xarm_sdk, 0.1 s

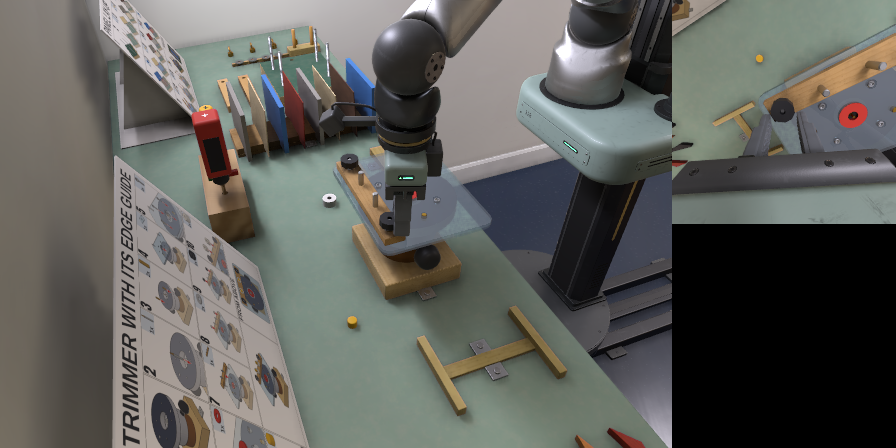R 594 313 174, 0 0 -100, -38 -92 0, 31. Base. Camera 837 805 641, -22 -72 -66, -94 33 -5
arm.set_servo_cartesian([594.4, 312.7, 173.9, 179.8, 0.0, -22.6])
arm.set_gripper_position(239)
base.move(0.0, 0.0, 0.0)

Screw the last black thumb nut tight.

arm.set_servo_cartesian([611.5, 300.2, 174.1, 179.8, 0.1, -22.7])
